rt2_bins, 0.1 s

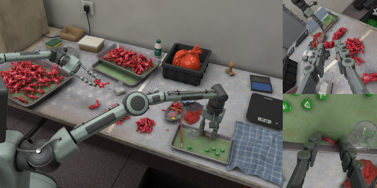R 444 -782 25, 5 3 -100, 34 94 5, 37. L 572 -244 164, -37 -89 -27, -74 45 -49, 20. Camera -468 -597 979, 76 10 -64, 14 -99 1

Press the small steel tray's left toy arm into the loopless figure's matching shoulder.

0 128 128 128 128 128 128 194 128 128 128 128 128 128 254
